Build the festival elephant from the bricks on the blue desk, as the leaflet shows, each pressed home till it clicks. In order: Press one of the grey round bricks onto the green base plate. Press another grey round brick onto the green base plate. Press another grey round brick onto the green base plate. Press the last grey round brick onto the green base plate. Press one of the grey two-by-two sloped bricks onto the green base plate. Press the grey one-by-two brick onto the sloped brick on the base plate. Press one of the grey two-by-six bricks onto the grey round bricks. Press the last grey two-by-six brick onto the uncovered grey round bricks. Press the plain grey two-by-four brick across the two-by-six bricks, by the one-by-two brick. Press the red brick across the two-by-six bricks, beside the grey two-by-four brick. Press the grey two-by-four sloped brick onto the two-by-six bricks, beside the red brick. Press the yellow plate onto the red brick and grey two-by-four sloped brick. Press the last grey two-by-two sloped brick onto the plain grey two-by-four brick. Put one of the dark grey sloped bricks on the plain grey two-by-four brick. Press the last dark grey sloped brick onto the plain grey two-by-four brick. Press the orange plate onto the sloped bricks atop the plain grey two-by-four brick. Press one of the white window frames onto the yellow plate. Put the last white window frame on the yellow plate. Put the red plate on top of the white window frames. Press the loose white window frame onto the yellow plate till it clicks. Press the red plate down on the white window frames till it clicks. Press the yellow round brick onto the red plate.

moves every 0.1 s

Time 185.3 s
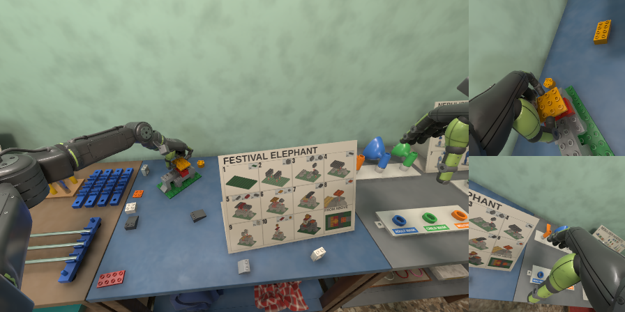C540 R594561321500600500517500599096t515488623i521606624m504606625r487607622l472604602e630553245 L446632388500600499433499425027t516482607i516425607m506455563r490458556l478458551e399565305

hold
hold
L498499500496499496500t502486495i502513496r500499500
L497500500493499492500
L498503499494500494500
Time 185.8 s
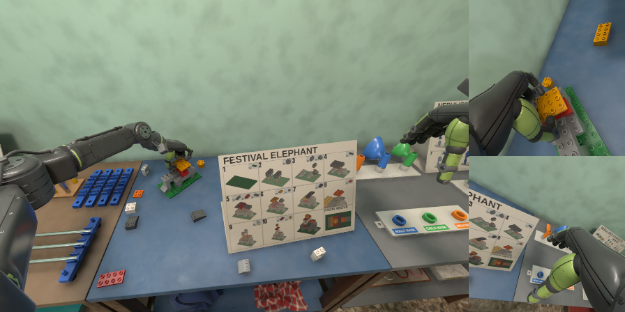C540 R594561321500600500517500599096t515488623i521606624m504606625r487607622l472604602e630553245 L445633388505600494434499425026t518481607i516424608m506455563r490457556l478458551e401567306

L499505499
L500504499
L501503498
L500502499t499488496
L500502499
